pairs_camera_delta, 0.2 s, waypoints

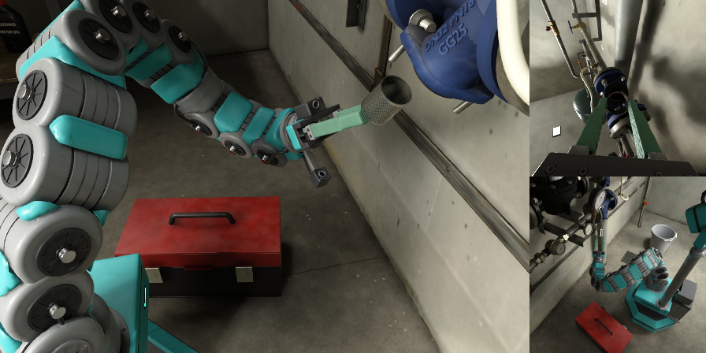R 134 -82 528, 46 -6 -88, 79 -42 44, 36. Camera 926, -4 -78 -62

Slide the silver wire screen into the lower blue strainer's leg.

position x=+7 y=+1 z=-15 rotation rx=+0.8 ry=-1.3 rz=+1.5 grip=-36
